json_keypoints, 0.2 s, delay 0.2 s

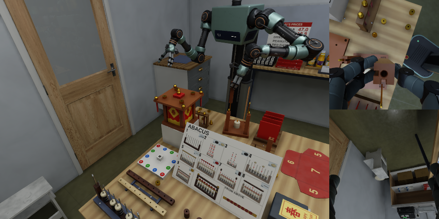R 542 -238 378, 56 0 -83, 0 100 0, 126, tips 0 -75 146, 12 74 147, -12 74 147. L 369 279 293, 19 -29 -94, -84 -55 -1, 17, tips 0 17 145, 12 -17 147, -12 -17 146. Base. Camera 1302 937 795, -45 -73 -52, -82 56 -8
{"right": {"points": [474.2, -238.0, 477.1, 541.8, -311.3, 378.1, 542.0, -165.2, 377.9], "thumb": [0.0, -74.9, 145.6], "index": [11.5, 73.7, 146.7], "middle": [-11.5, 73.7, 146.7]}, "left": {"points": [345.6, 313.9, 405.1, 353.2, 269.1, 292.5, 384.5, 289.4, 292.7], "thumb": [0.0, 17.2, 145.3], "index": [11.5, -17.3, 146.6], "middle": [-11.5, -17.2, 146.5]}, "base": [0.0, 0.0, 0.000]}

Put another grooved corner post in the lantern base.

{"right": {"points": [473.9, -238.0, 477.1, 541.6, -311.4, 378.2, 541.8, -165.3, 377.9], "index": [11.5, 73.6, 146.8], "middle": [-11.5, 73.6, 146.8]}, "left": {"points": [345.6, 313.8, 327.4, 359.5, 273.2, 214.8, 378.2, 285.4, 214.9], "thumb": [0.0, 7.4, 141.5], "index": [11.5, -9.4, 143.8], "middle": [-11.5, -9.5, 143.7]}, "base": [0.0, 0.1, 0.000]}
